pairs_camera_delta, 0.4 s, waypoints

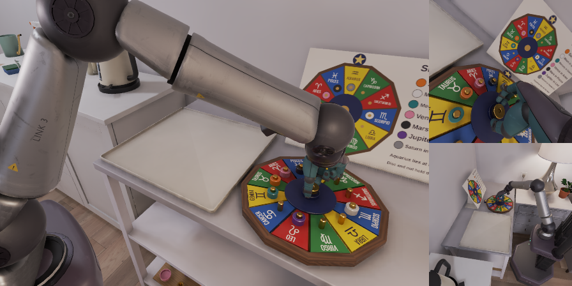R 223 98 577, 2 85 53, 55 -45 70, 37, tips 15 21 124, 23 72 125, 7 73 125, -10 40 66, -21 39 59. Base. Camera 462, -3 -84 -55

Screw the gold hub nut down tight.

position x=+0 y=+0 z=-2 rotation rx=+0.6 ry=-32.3 rz=-20.7 grip=+1 thumb thumb_x=+0 thumb_y=+0 thumb_z=+0 index index_x=+0 index_y=+0 index_z=+0 middle middle_x=+0 middle_y=+1 middle_z=+0 ring ring_x=+0 ring_y=-1 ring_z=-1 little little_x=+0 little_y=+0 little_z=-1 | base forward=+0 left=+0 turn_left=+0.0
